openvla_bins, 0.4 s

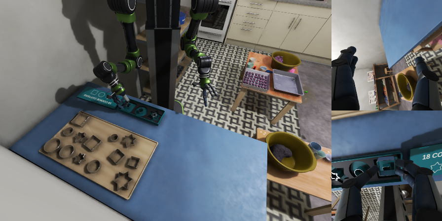R -277 -48 974, -1 64 77, -90 -35 27, 36, tips 0 -27 145, 12 26 147, -12 26 147. L 267 -66 932, 16 92 -35, -7 36 93, 126, tips 0 75 145, 12 -74 147, -12 -74 147. Base. Camera 1612, 1 -64 -77

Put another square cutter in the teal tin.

138 126 149 128 125 125 43 128 128 128 128 128 128 128 128 128 128 128 128 128 128 128 255 128 128 128 128 128 128 128 128 128 128 128 128
